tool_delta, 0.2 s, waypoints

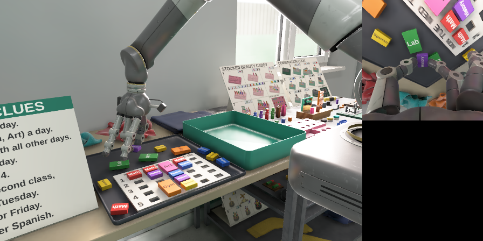R -167 314 778, -12 99 -3, -34 -7 -94, 25, tips 0 -25 176, 30 111 167, 0 23 178, -30 113 167. Base. Camera 387, -1 29 96, 100 3 0

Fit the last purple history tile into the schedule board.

R560516495495505480485t500503499i500500500m500496499r500504496 B500500500
